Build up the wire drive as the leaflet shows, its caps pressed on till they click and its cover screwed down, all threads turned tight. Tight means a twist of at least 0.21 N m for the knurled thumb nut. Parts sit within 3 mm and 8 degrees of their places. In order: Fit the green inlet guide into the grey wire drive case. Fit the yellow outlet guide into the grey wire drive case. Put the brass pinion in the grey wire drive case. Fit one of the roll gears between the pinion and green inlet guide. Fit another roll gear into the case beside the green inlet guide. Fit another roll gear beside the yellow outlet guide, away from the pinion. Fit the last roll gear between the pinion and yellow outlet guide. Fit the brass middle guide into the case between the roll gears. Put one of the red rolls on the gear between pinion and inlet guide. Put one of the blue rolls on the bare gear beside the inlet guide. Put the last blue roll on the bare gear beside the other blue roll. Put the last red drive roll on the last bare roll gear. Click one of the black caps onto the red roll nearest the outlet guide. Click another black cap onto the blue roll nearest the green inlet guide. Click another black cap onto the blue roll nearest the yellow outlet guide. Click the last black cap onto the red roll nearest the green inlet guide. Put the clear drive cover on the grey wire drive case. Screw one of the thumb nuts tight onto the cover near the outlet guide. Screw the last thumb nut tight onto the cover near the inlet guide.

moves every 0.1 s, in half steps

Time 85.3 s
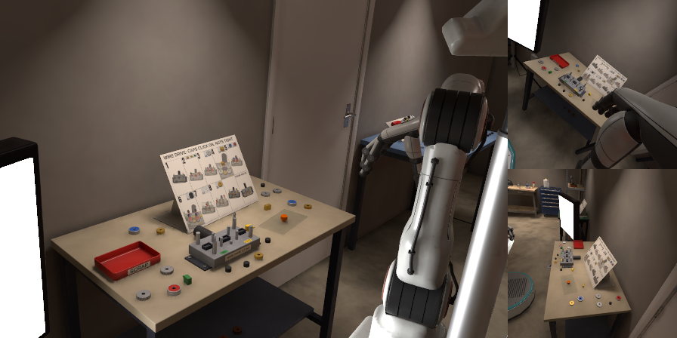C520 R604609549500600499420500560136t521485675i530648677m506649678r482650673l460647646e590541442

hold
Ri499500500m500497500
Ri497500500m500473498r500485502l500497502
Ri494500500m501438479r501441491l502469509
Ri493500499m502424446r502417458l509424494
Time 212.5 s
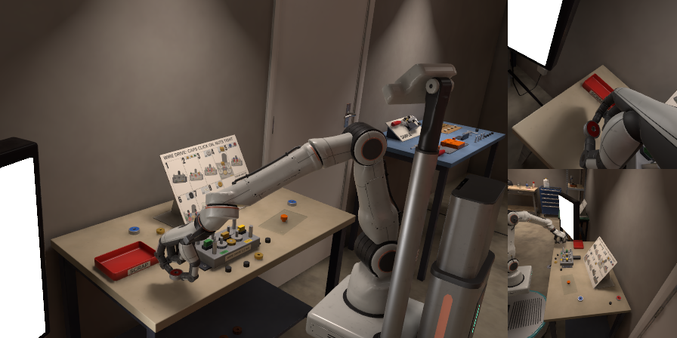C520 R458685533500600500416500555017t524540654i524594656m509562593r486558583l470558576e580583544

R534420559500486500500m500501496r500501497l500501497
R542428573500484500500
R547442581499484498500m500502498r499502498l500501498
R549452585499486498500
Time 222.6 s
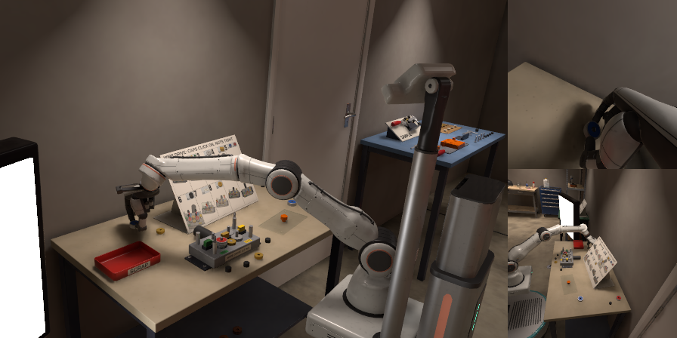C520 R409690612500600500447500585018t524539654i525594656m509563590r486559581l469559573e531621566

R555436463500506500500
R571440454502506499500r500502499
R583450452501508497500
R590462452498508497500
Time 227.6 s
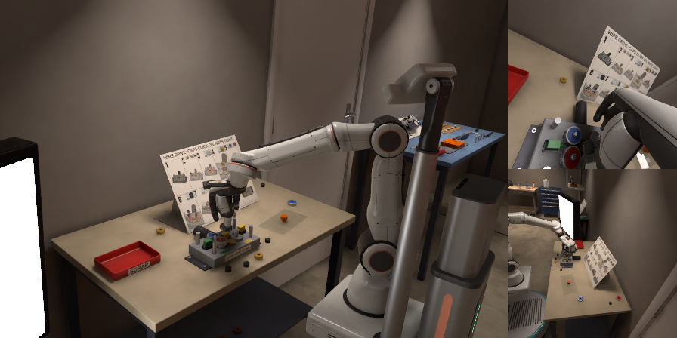C520 R484676596501600500459500591028t524532654i523601656m509562605r486557594l470555584e599579552

R562496587500480500500
R560496588500480500500
R560498588501482502500
R560498588503482501500
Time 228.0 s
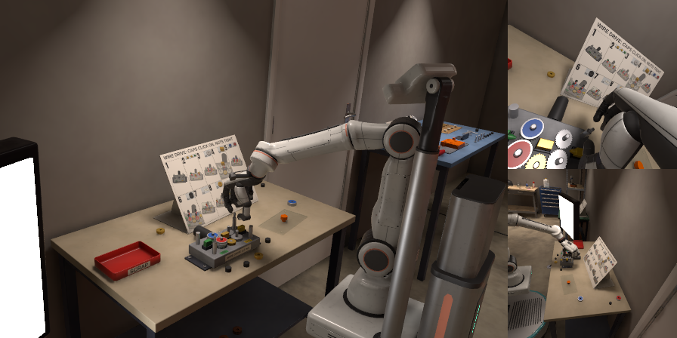C520 R497676614501600499445502584028t524532654i523601656m509562605r486557594l470555584e609579549

R560498588503482501500
R560498588503482501500
R561498585503482501500
R557498582503482501500
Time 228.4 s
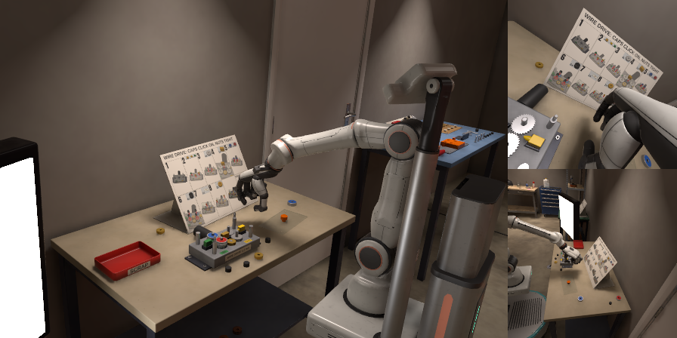C520 R510676632500600499434501575028t524532654i523601656m509562605r486557594l470555584e609579547

R556500581503482501500
R556500581502482499500
R557500582502482499500
R560500588502482499500
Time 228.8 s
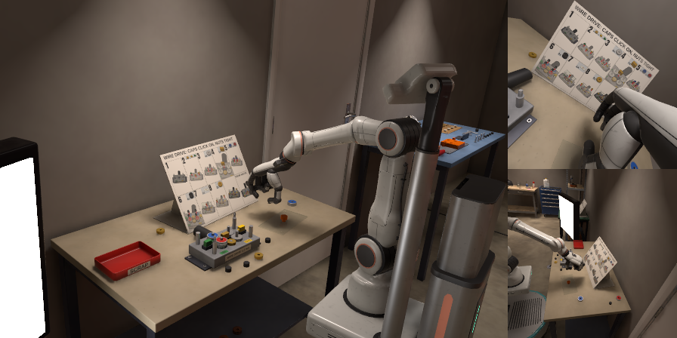C520 R522676650500600499424501565028t524532654i523601656m509562605r486557594l470555584e605579552

R561500585502482499500
R561500585502480499500
R559502586502480499500
R560504588502480499500
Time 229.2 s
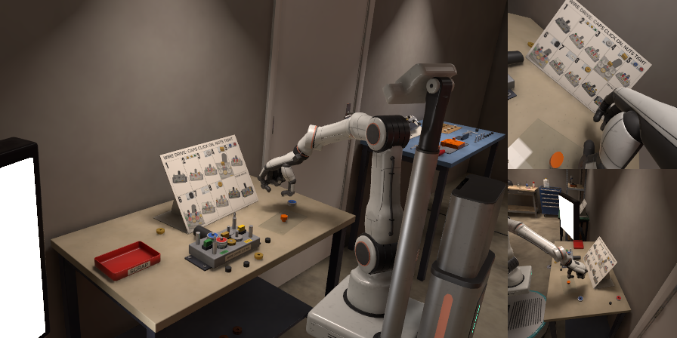C520 R535676669500600499415500552028t524532654i523601656m509562605r486557594l470555584e600580564

R561510585502480499500
R560518583502482499500
R555526579502482499500
R550536575500482500500
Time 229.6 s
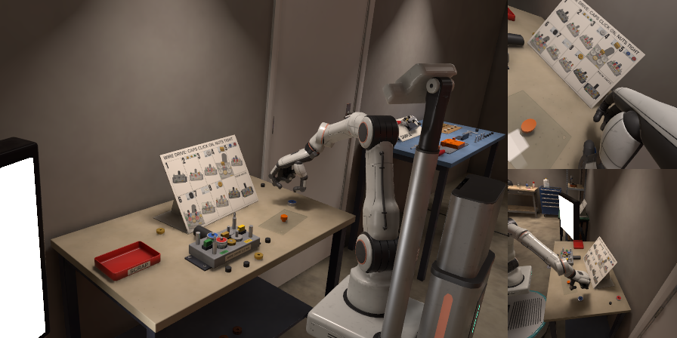C520 R546678685500600500409500541028t524532654i523601656m509562605r486557594l470555584e599585582

R544546564500482500500
R530548540502486499500
R516538519503492501500
R506520506
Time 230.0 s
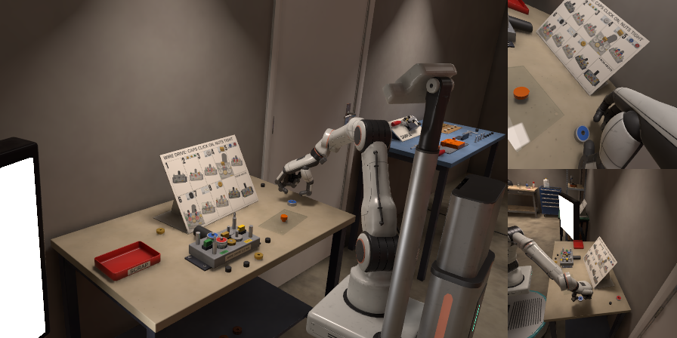C520 R554688697500600499404500529028t524532654i523601656m509562605r486557594l470555584e600591596

R502504499502500499500
hold
hold
hold
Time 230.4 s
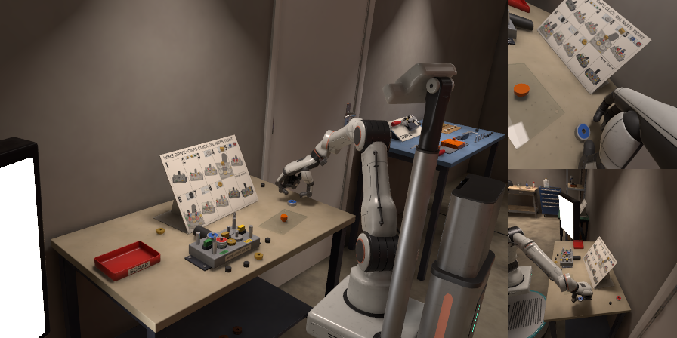C520 R554690697500600500404500529028t524532654i523601656m509562605r486557594l470555584e600591596

hold
R498498497
hold
hold
hold
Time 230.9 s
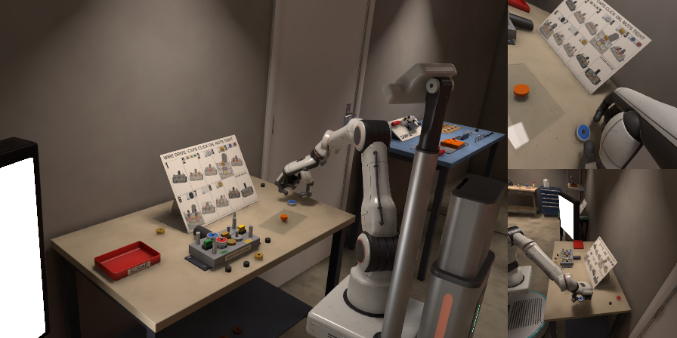C520 R554690697500600500404500529028t524532654i523601656m509562605r486557594l470555584e600591596

R498514492
R495528487
R496532489
R500524496
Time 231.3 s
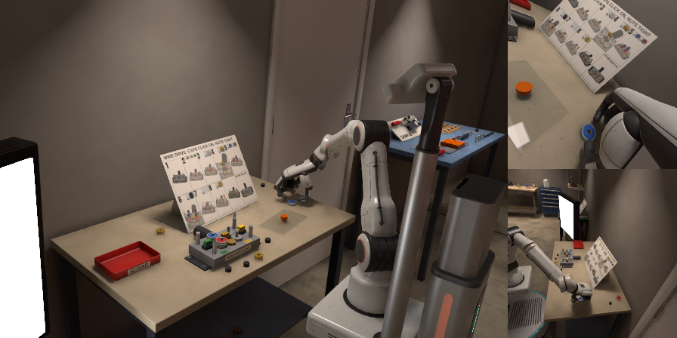C520 R553695695500600500404500529028t524532654i523601656m509562605r486557594l470555584e599592596

R501522497
R499520498
R499512498
hold
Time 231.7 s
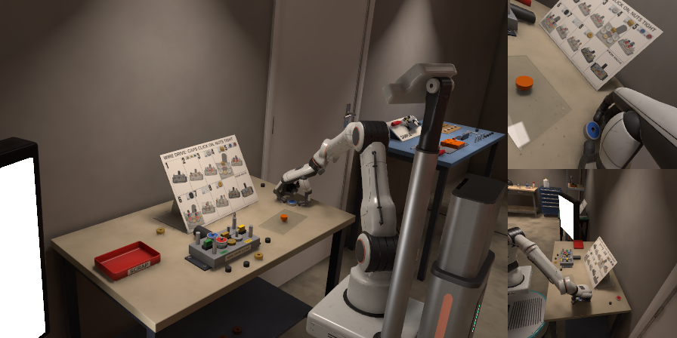C520 R553699695500600500404500529028t524532654i524600656m509562605r486557594l470555584e599592598

hold
Rt500507500i500496500
hold
Ri501496501
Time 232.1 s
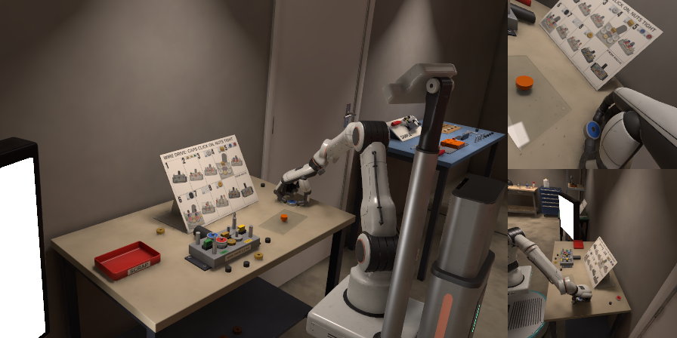C520 R553699695500600500404500529021t524538655i524597656m509562605r486557594l470555584e599592597

Rt500498500i500496501
Ri500496501
Rt500500499i500499500
Rt501506498i501496498m500500497r500500497l500501498
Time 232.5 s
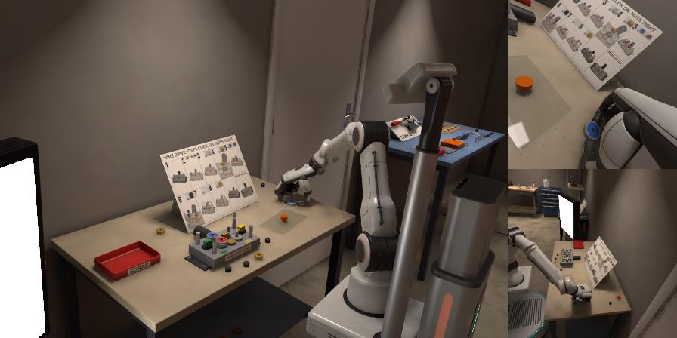C520 R553699695500600500404500529021t524536654i524594656m509562605r486557594l470555584e599592597

Rt501510497i501493497m500499495r500500496l501500496
Rt501509498i501492497r500500496l501501496
Rt501510498i502491498m500500495r500500496l501501496
Rm500500495r499500496l501501496
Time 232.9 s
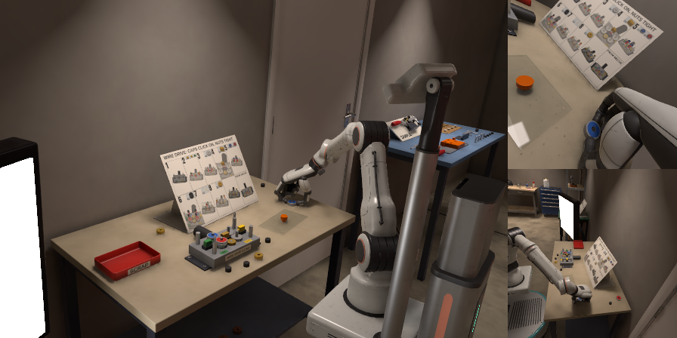C520 R553699695500600500404500529017t524539654i525593655m509561599r486557588l470557579e599592598

Rr499500496
Ri501491497m500500496r500501496l500501497
R501494497m500500496r500501496l500501497
R501482497
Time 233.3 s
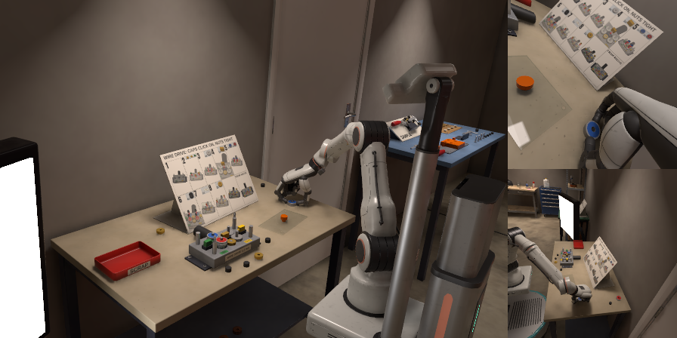C520 R553698695500600500404500529017t524539654i525593656m509561593r486558583l470558575e599592597

R497466495m500501496r499501497l500501497
R493450488
R485438474
R471428454m500502499r500502498l500501499
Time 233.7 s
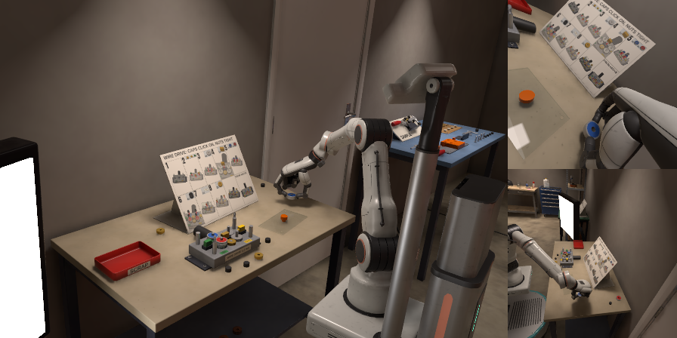C520 R551688691500600500404500529018t524539655i525593656m509562590r486559581l469559573e599589592

R458428436
R451436424
R446446416
R444454412
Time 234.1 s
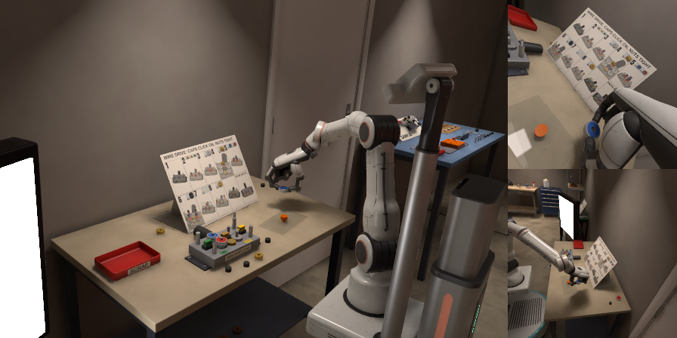C520 R540675675500600501404500529019t524539655i525593656m509564589r486560579l469560572e599583576

R444462412498498501500
R443468410
R442474409
R442478409
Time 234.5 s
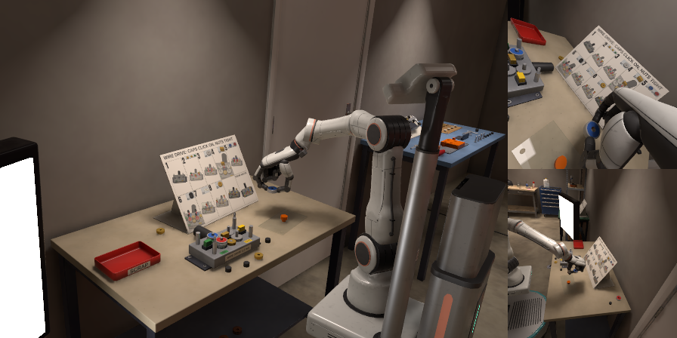C520 R527669656500600501404500529019t524539655i525593656m509564589r486560579l469560572e601580561

R441482407
R441486407
R441490410
R441492410
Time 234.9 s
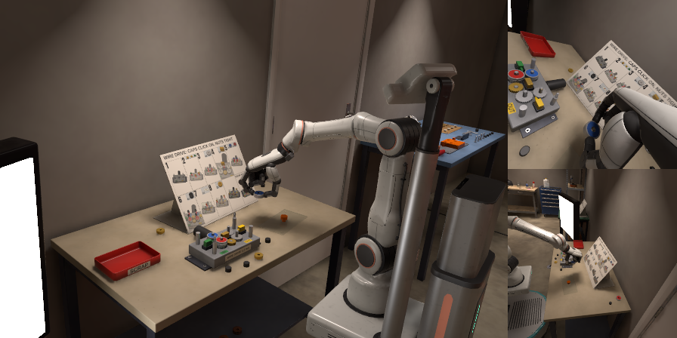C520 R514667636501600501404500529019t524539655i525593656m509564589r486560579l469560572e605579551

R441494407
R439496403
R441502407
R441508407
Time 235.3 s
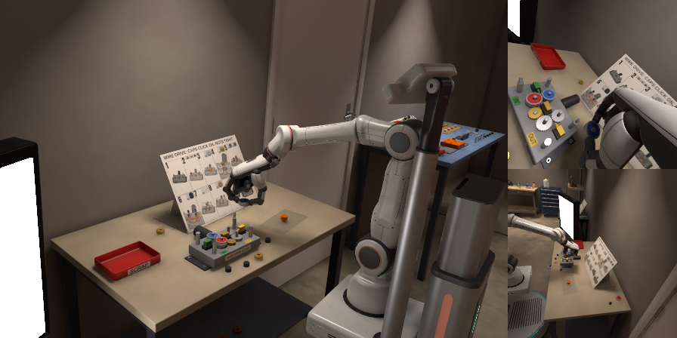C520 R501667616501600501404501529019t524539655i525593656m509564589r486560579l469560572e610579546

R445518414
R451528424
R463536440497498502500
R479536464
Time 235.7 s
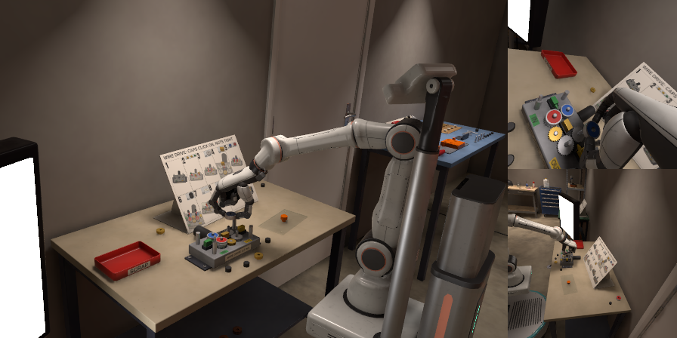C520 R491674601501600500404501528019t524539655i525593656m509564589r486560579l469560572e610579548

R492528486
R498512497499500503500
hold
hold
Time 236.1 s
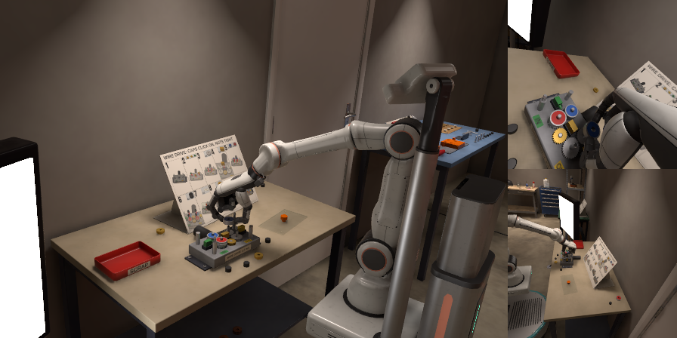C520 R490676600500600500404500528019t524539655i525593656m509564589r486560579l469560572e609579549

hold
hold
hold
R502498503
hold
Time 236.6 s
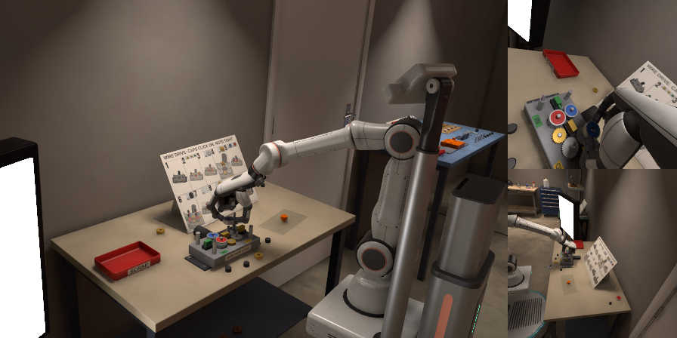C520 R491676600500600500404500528019t524539655i525593656m509564589r486560579l469560572e609579549

hold
hold
R501508502
R501518502
R500518500
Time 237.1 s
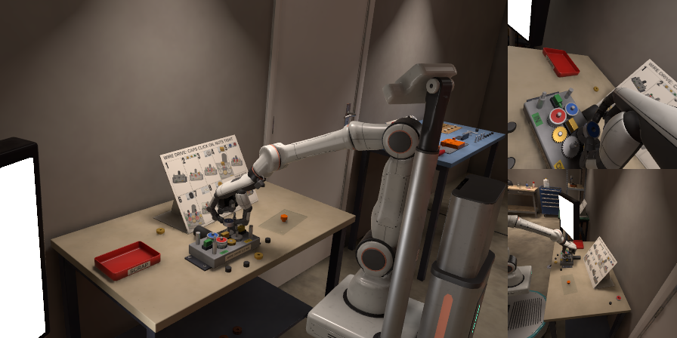C520 R490679601500600500404500528019t524539655i525593656m509564589r486560579l469560572e608579549

R502510499498498501500
R502508499
R503510501500500500500
R500512500
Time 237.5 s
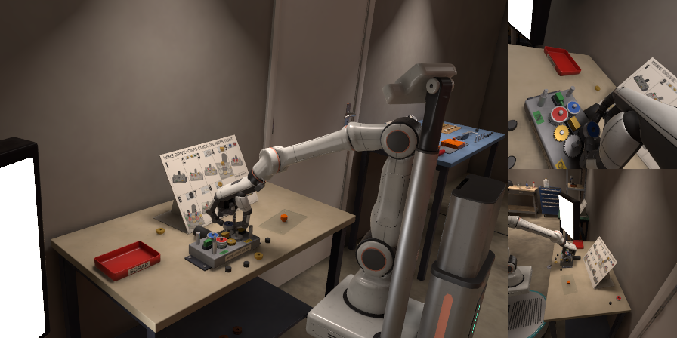C520 R490681601500600500404500527019t524539655i525593656m509564589r486560579l469560572e607579550

R502512499
R503508501
hold
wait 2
Rt500505498i500495498
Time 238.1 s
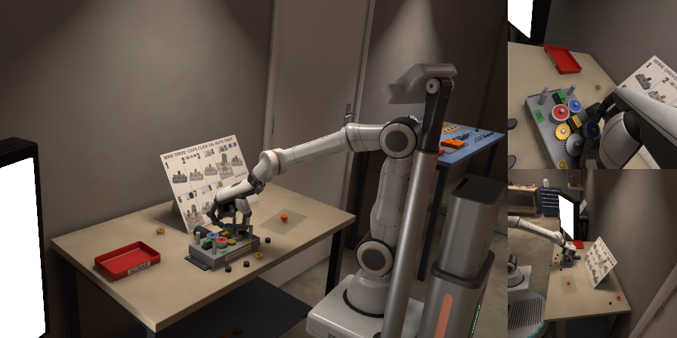C520 R491683601500600500404500527019t524539655i525593656m509564589r486560579l469560572e606579550

Rt500500499i500499500
Rt500499500i500501500
Rt500498500i500501500
R502498499t499498500i500502499
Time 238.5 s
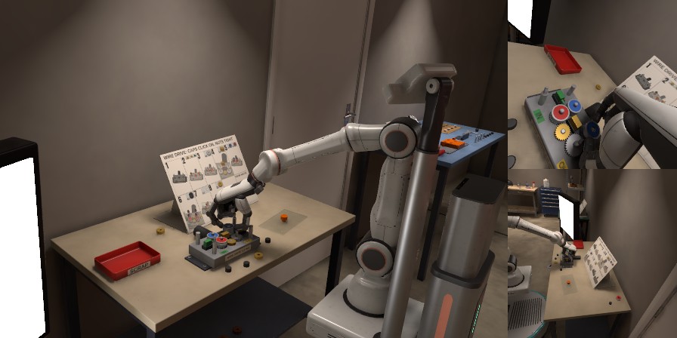C520 R490683601500600500404500527021t524538654i524595657m509564589r486560579l469560572e606579550

Rt499496500i500502499
Rt499495501i500503500
hold
Rt499495500i500501500
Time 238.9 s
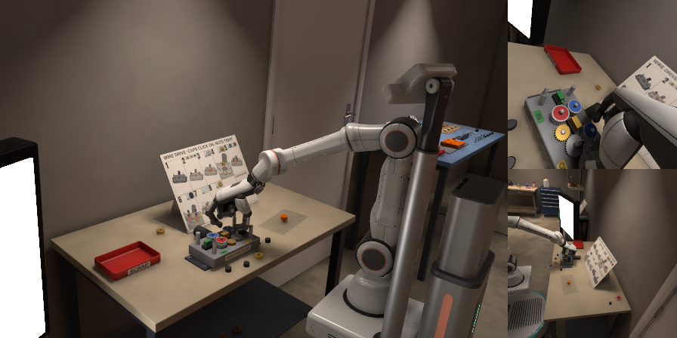C520 R490683600500600500404500527023t524537654i524598656m509564589r486560579l469560572e606579550

Rt499495500
R504488500t499494500
R505470501
R518450511502498499500t498494501
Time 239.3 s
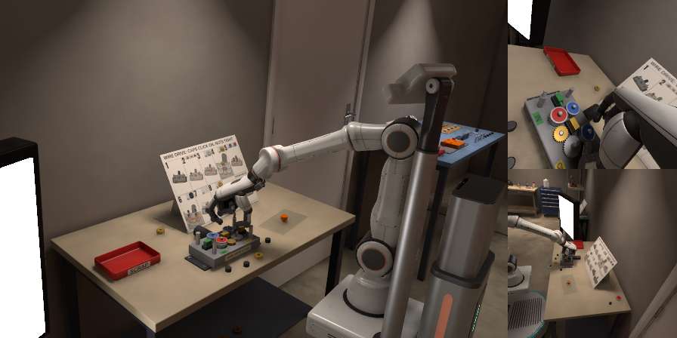C520 R491679601500600500404500527029t524531654i524598656m509564589r486560579l469560572e607579549

R535440524506496499500t499500500m500499503r500499502l500499502
R552440542508494498500t500503500m500499508r500499505l501498505
R568448558510494497500m500499508r500498505l502496506
R576464567510496497500m500500509r500498509l500499505
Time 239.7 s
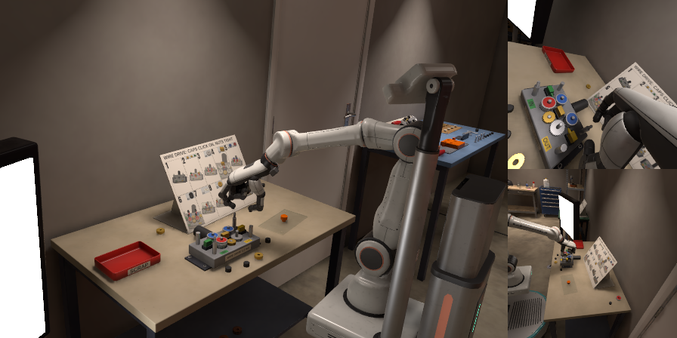C520 R503667611501600506403499523026t523533654i524598656m509563597r486558585l470556577e615580544

R579476572509496495500m500499508l500500505
R577486578510494494500m500499506r500500505l500500504
R576492583510494494500m500499504r500500503
R572498583511496496500r500500503l501500502
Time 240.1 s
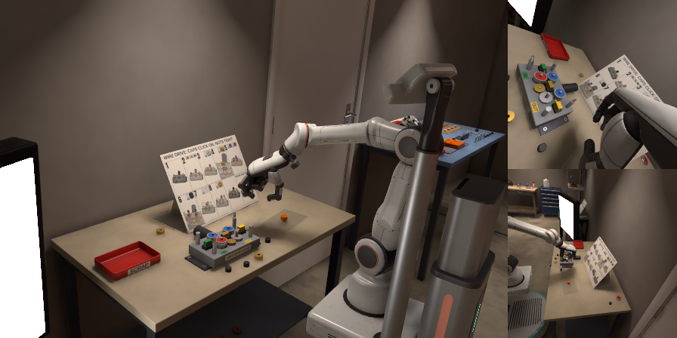C520 R519664627502599514402499519025t523534654i524598656m509562605r486557592l469556582e615580539

R566500586511496496500l501500502
R562502591511496496500
R557502594510496494500l500499501
R550502598511494496500l500499501
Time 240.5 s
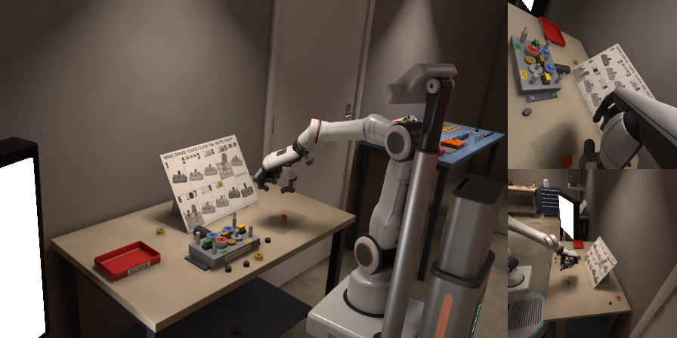C520 R531664647503598521401500516025t523534654i524598656m509561606r486557594l470556584e610579543

R543502602511494496500
R535502604511496496500
R528502604511496498500
R518502607512496497500
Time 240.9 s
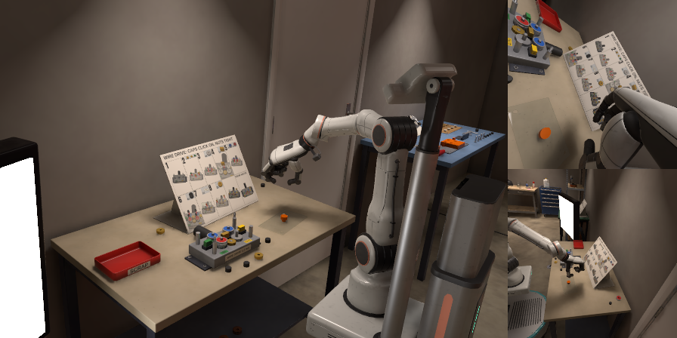C520 R538665670503596528401500511025t523534654i524598656m509561606r486557594l469555584e603579556

R509502608512496497500
R499500605513496499500
R490500606513496499500
R480500604513494499500
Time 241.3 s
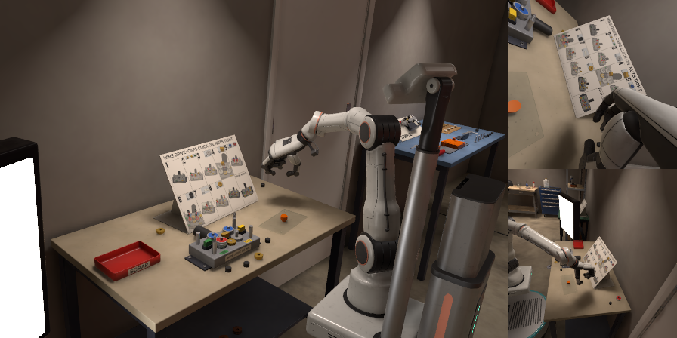C520 R537665693503594535400501508025t523534654i524598656m509561606r486557594l469555584e598582574

R473500601513494499500
R466500601514496501500
R458502599513496502500
R452508593513494502500
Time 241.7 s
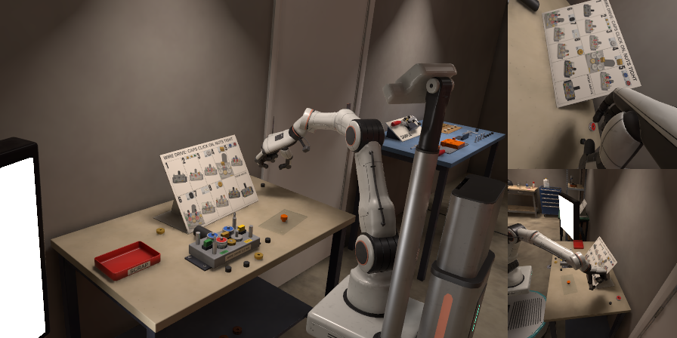C520 R530665716502591541400501504025t523534654i524598656m509561606r486557594l469555584e593590592

R447512591515494503500
R442516587515494503500
R438520585515494503500
R437528578514494501500
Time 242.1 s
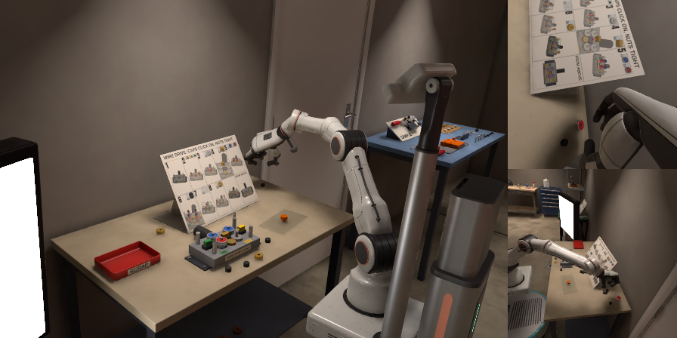C520 R518670735501587549400501499025t523534654i524598656m509561606r486557594l469555584e585604609

R436536577515494503500
R438546568514496504500
R443558561514496504500
R454560545514494504500
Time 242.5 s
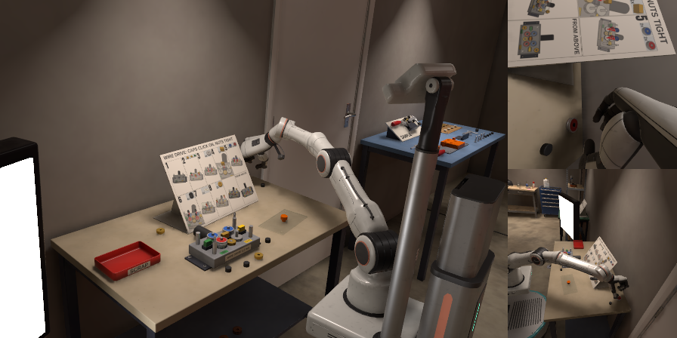C520 R506681750498584555400501496025t523534654i524598656m509561606r486557594l469555584e578624623

R469556527511496503500
R484538512508498502500
R492516502505498501500
hold
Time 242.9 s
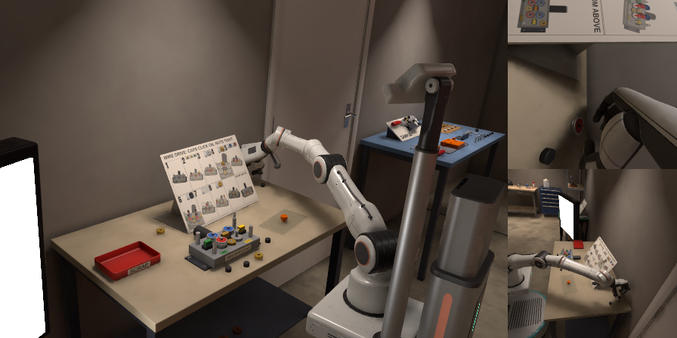C520 R503688753497582558400501494025t523534654i524598656m509561606r486557594l469555584e576631626

hold
hold
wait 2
R499498494
hold
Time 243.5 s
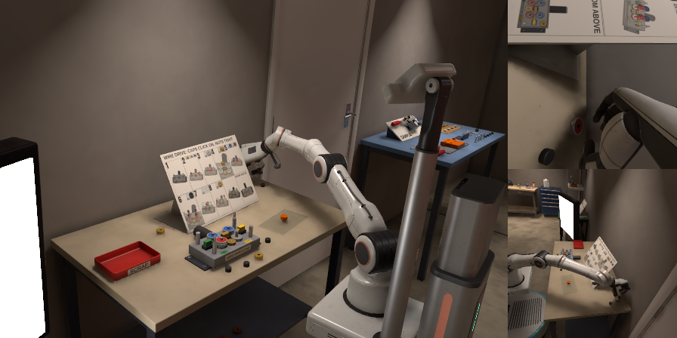C520 R503688753497581558400500494025t523534654i524598656m509561606r486557594l469555584e576630626

R500496496
hold
hold
R499516491t500498500i499502500
R497534488
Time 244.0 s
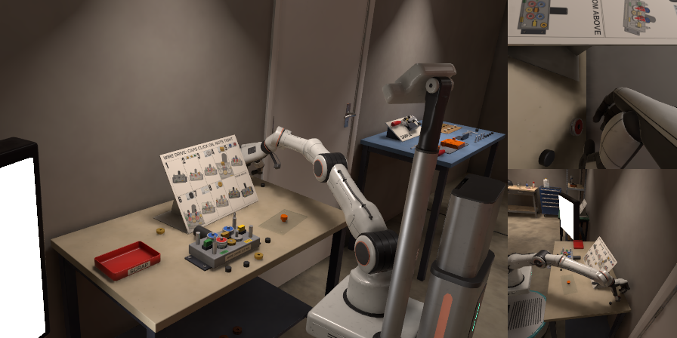C520 R502688753497581559400500494025t523534654i524598656m509561606r486557594l469555584e576629625

R498536489
R500524496
R501518497
R501520497
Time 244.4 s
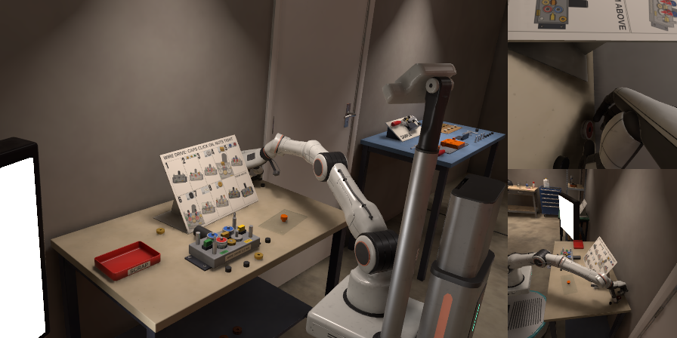C520 R502696751497581558400500494028t523532654i523600656m509561606r486557594l469555584e575629625

R501510497
hold
hold
R501498497
Rt501506500i500498500
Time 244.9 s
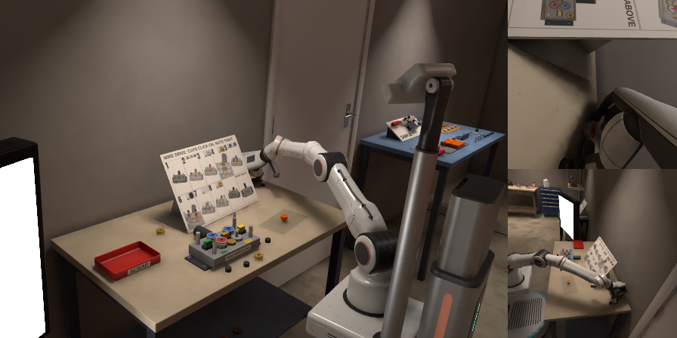C520 R502697751497581558400500494028t523532654i523600656m509561606r486557594l469555584e575629625

Rt501508500i501496500
hold
Rt500499500i501496500
Ri500499500
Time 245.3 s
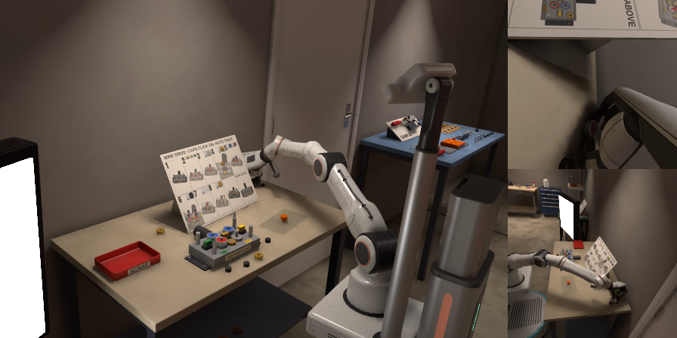C520 R502697751497581558400500494020t524537654i524596656m509561606r486557594l469555584e575629625

Rt500501499i500497499m500500499r500500499l501500499
Rt500506498i500494498m500500496r500500496l501501496
Rt501510497i501491497m500499495
Rt501505499i501495499m500500495r500500496l501501496
Rt500504500i500497500m500500495r500500496l501501497
